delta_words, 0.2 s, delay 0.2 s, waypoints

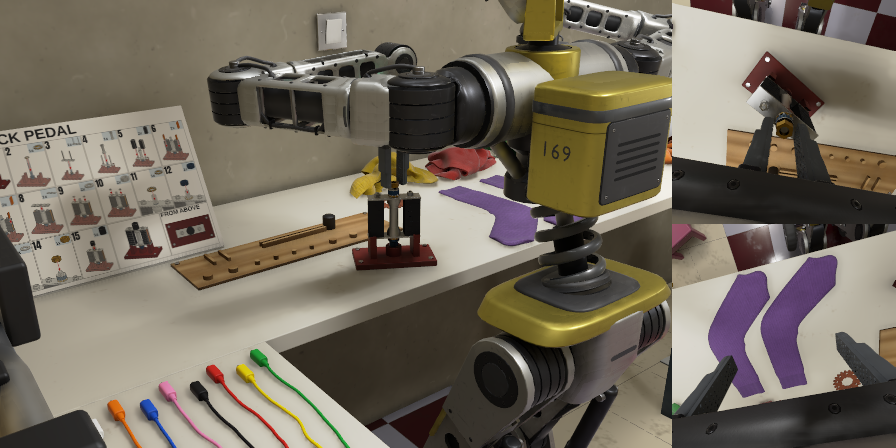R 383 295 1378, 0 100 0, -82 0 -57, 110. L 94 368 1188, 0 100 0, -85 0 -53, 24. Base. Camera 1347, -1 36 93, 100 3 0

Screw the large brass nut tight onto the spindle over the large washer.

R right 0 L right 0 ccw 28 B500500500
